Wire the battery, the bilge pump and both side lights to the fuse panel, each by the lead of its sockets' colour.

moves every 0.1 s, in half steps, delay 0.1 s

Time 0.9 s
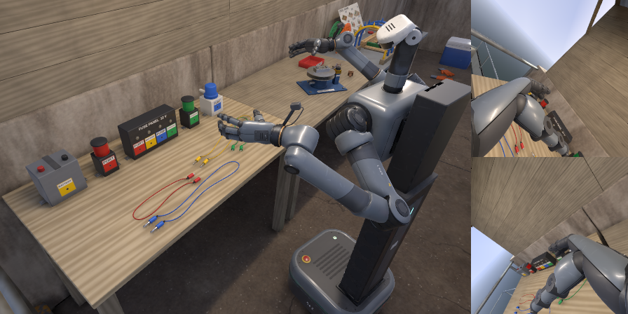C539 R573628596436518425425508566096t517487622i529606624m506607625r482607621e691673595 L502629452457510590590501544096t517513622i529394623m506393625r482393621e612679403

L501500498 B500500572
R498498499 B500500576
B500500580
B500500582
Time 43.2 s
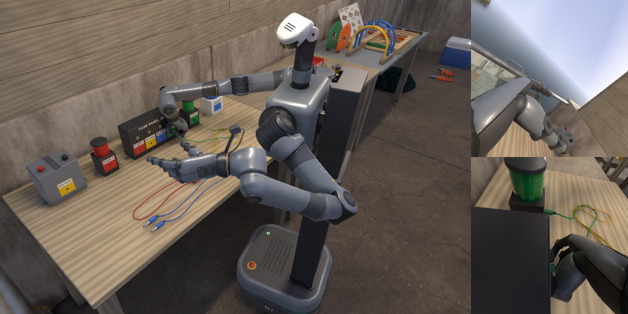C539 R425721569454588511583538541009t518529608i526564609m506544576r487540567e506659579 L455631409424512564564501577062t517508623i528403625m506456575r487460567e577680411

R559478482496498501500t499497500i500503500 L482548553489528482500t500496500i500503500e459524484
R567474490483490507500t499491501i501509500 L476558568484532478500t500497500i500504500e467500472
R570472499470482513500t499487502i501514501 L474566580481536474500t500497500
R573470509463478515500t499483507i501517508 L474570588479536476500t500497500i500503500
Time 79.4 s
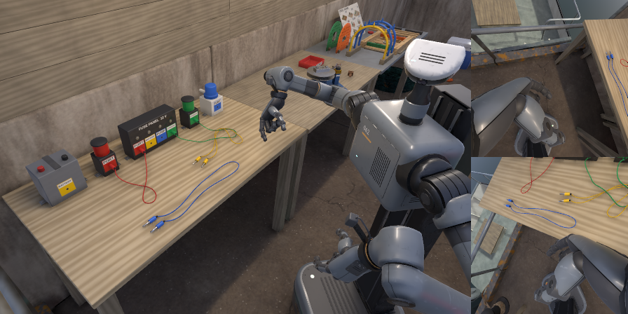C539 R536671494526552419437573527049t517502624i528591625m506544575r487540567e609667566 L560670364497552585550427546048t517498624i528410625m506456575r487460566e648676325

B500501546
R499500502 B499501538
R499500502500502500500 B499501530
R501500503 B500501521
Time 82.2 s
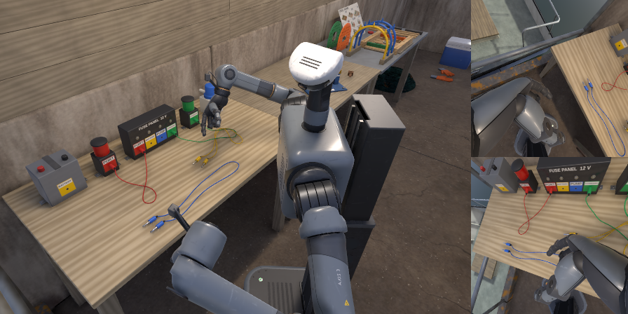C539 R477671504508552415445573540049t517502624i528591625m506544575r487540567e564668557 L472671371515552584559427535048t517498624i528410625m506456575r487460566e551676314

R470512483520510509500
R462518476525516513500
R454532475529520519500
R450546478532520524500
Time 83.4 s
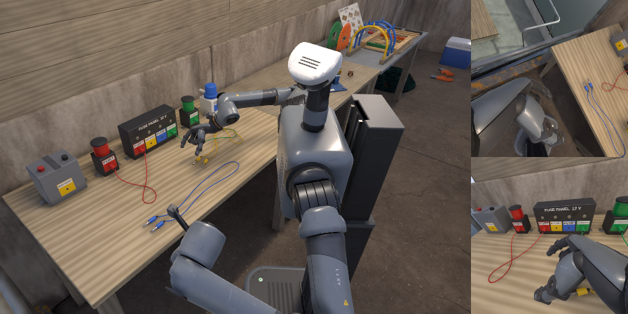C539 R454700511458574448431510571049t517502624i528591625m506544575r487540567e572662557 L472671371515552584559427535048t517498624i528410625m506456575r487460566e551676314

R525538600511488498500
R512546587506490487500
R504552567503494486500
R501550545502498488500
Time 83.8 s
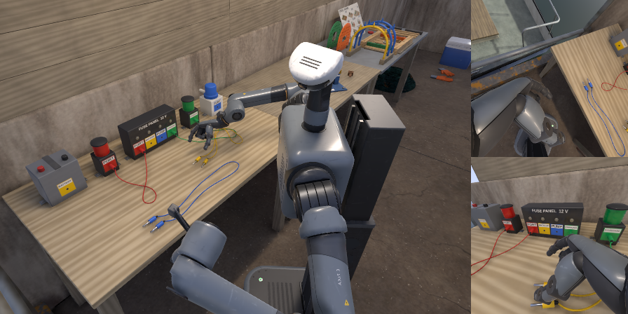C539 R459708531462578450424504564049t517502624i528591625m506544575r487540567e581652557 L472670371515552584559427535048t517498624i528410625m506456575r487460566e550676314

R500540523501500492500
R502530511
R502518505501500498500
hold
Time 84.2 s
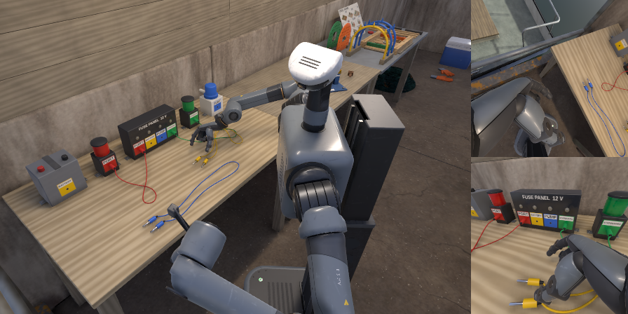C539 R460717538468581450423509564049t517502624i528591625m506544575r487540567e578650558 L472671371515552584559427535048t517498624i528410625m506456575r487460566e551676314

hold
hold
R492504493505500498500
R481510487513500494500e464486513
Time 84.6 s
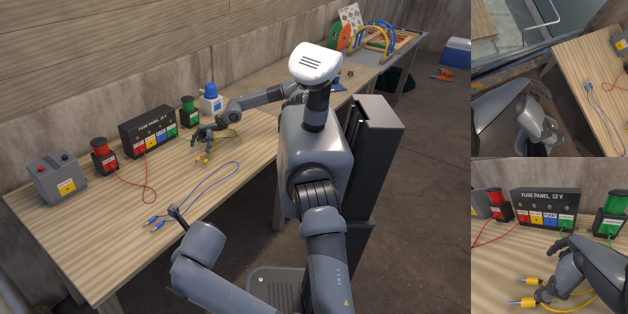C539 R460718538468581451423509564049t517502624i528591625m506544575r487540567e577650558 L472671371515552584559427535048t517498624i528410625m506456575r487460566e551676314

R472514484518500491500
R470518483520500490500
R477520488518500489500
R486520493515500493500
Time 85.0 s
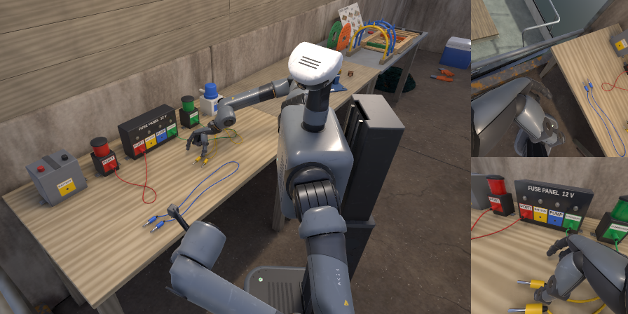C539 R454722535474588462424505564049t517502624i528591625m506544575r487540567e568649561 L472671371515553584559427535048t517498624i528410625m506456575r487460566e551676314

R495520496510500497500
R501520496
R509514493
R518506491
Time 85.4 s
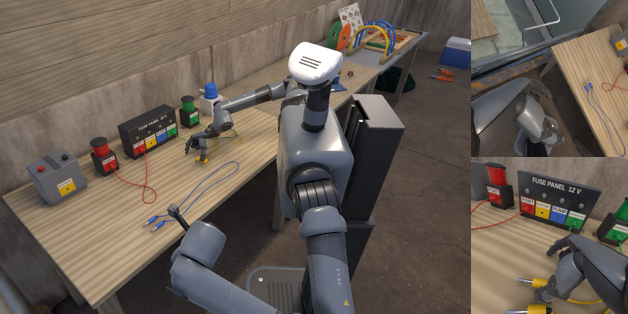C539 R454726534476591467424503565049t517502624i528591625m506544575r487540567e564652561 L472671371515553584559427535048t517498624i528410625m506456575r487460566e551676314

R525502488
R525502488
R521500488
R518500491
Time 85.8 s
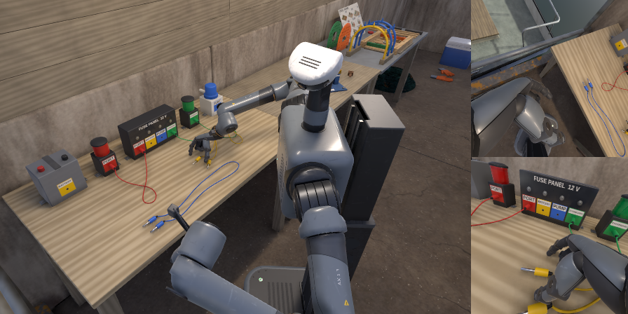C539 R458727532476591467424503565049t517502624i528591625m506544575r487540567e567652561 L472671371515552584559427535048t517498624i528410625m506456575r487460566e551676314

R510500495
hold
hold
Rt500504496i500496495
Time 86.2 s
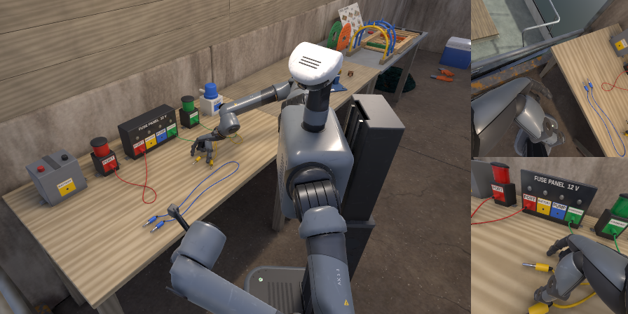C539 R460726531476591467424503565049t517502624i528591625m506544575r487540567e569652560 L472671371515552584559427535048t517498624i528410625m506456575r487460566e551676314

Rt500510489i499491488
Rt500512485i499489485
Rt500510488i499490489
Rt500509494i499490495
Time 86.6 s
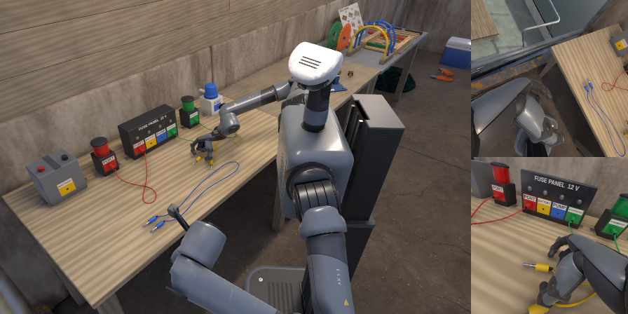C539 R460726531476591467424503565031t517514612i527579612m506544575r487540567e569652560 L472671371515552584559427535048t517498624i528410625m506456575r487460566e551676314

Rt500510498i499490498
Rt500505499i499494499
Ri499495500
hold
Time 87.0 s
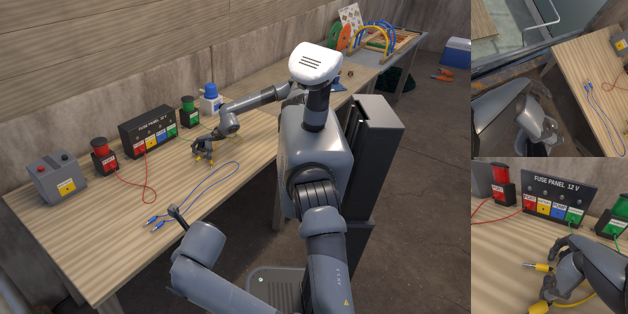C539 R460726531476591467424503565017t517523608i526569609m506544575r487540567e569652560 L472671371515552584559427535048t517498624i528410625m506456575r487460566e551676314

Rt500501500
Rt500503500
Rt500501500
R499504497t501502499i500496498m500500499r500500499
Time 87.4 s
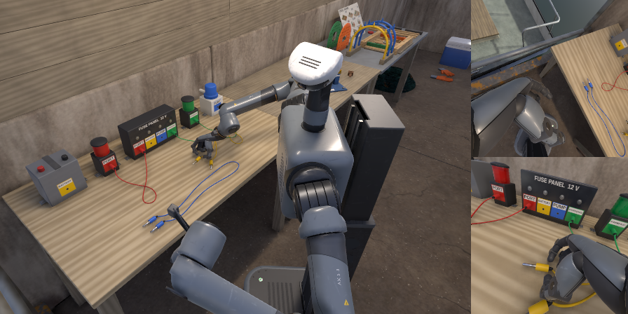C539 R460726531476591467424503565014t517524608i526566609m506544575r487540567e569652560 L472671371515552584559427535048t517498624i528410625m506456575r487460566e551676314

R497506497t500501500i500500499m500499500r500501500
R495508496i500501500r500501500
R493510495m500500501r500500501
R491512495
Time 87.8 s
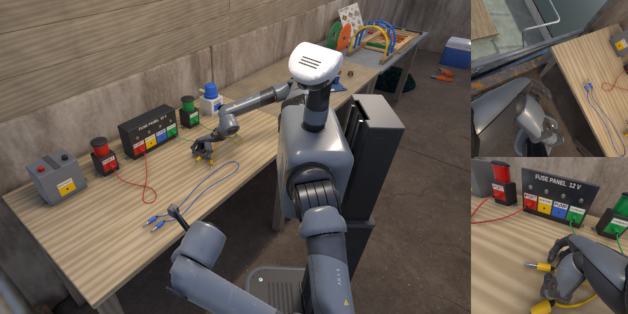C539 R459728530476591467424503565012t517526608i526566609m506543575r487541567e569653560 L472671371515552584559427535048t517498624i528410625m506456575r487460566e551676314

R491512495
R493510495
R494508498
hold
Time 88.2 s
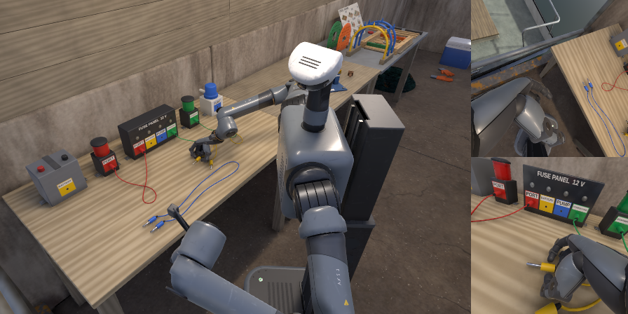C539 R458730529476591467424503565013t517526608i526566609m506544575r487540567e567656560 L472671371515552584559427535048t517498624i528410625m506456575r487460566e551676314

R498502499
hold
hold
hold
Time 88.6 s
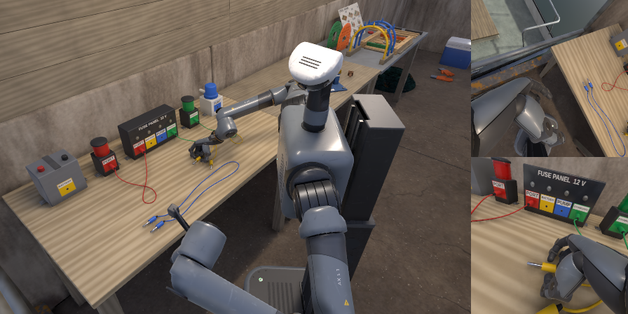C539 R457731529476591467424503565013t517526607i526566609m506544575r487540567e566657560 L472671371515552584559427535048t517498624i528410625m506456575r487460566e551676314

R501504498m500500499
R501506498t500503500i500497500
Rt500505500i500495500
Rm500500501
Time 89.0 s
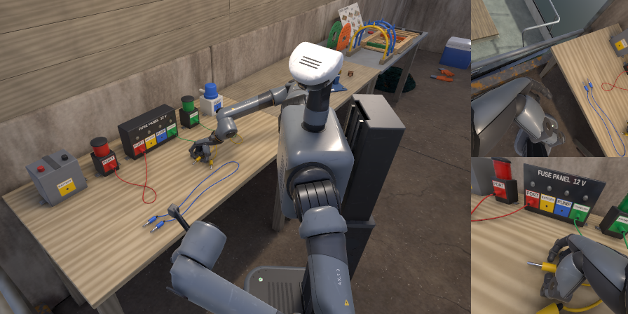C539 R457731529476591467424503565011t517527607i526565609m506544574r487540567e566657560 L472670371515552584559427535048t517498624i528410625m506456575r487460566e551676314

R499506502i500495500m500500501
Ri500495500
Rt499502501i499495500
Rt499498501i500499500
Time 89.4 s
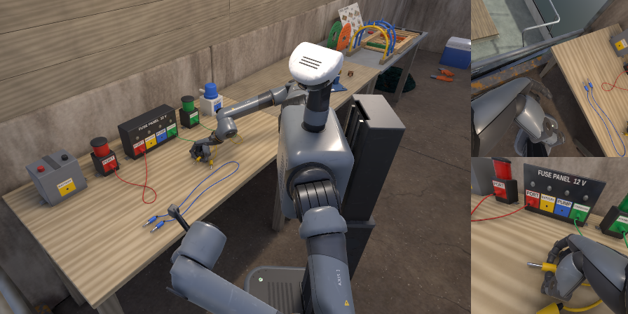C539 R457731529476591467424503565005t518530607i525559609m506544575r487540567e566657560 L472671371515552584559427535048t517498624i528410625m506456575r487460566e551676314

Rt500501499i500497498m500500499r500500499
R499508502t500505498i499494496m500500497r500500497
R500508500t500508497i499492495
R500508500m500500497r500500497
